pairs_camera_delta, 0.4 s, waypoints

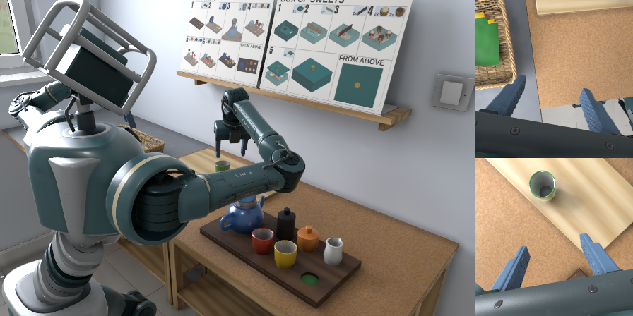R -22 -18 1216, -8 73 68, 98 -7 19, 72. L -380 -130 1312, 23 84 49, 45 35 -82, 77. Base. Camera 631, 1 -92 -40

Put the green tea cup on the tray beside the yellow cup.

R: position x=-27 y=+9 z=+109 rotation rx=+0.7 ry=+0.9 rz=+0.5 | L: position x=+0 y=+0 z=+0 rotation rx=+0.0 ry=+0.0 rz=+0.0 | base forward=+0 left=+0 turn_left=+0.0
